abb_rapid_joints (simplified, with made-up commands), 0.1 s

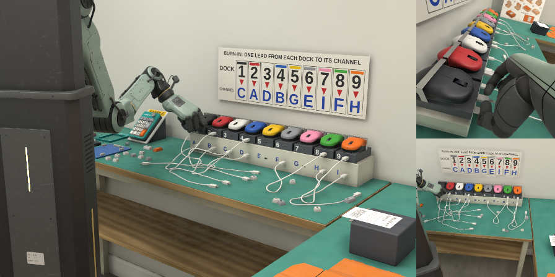R joints 6 22 88 -46 -104 112, 616 -226 86, 32 -25 -91, -56 -83 2, 4, tips 20 39 128, 25 71 131, 9 54 76, -14 51 67. Torso joints 635. Base. Camera -1299 -672 552, 95 20 -24, 21 -98 0
MoveAbsJ [6.4,21.6,88.0,-46.0,-104.0,111.7], v10, fine, tool0;
g_MoveTo 4.4;
Set_thumb [20.1,39.3,128.1];
Set_index [24.9,71.1,131.2];
Set_middle [8.5,54.5,75.7];
Set_ring [-14.1,51.5,67.2];
Set_torso [635.3];
Set_base [0.0,0.0,0.0];

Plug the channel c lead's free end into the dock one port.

MoveAbsJ [6.4,21.0,90.7,-46.2,-104.9,109.5], v150, fine, tool0;
g_MoveTo 7.5;
Set_thumb [20.2,37.3,128.2];
Set_index [24.9,74.7,130.1];
Set_middle [8.5,54.0,77.2];
Set_ring [-14.1,51.0,68.3];
Set_base [-0.2,0.0,0.0];
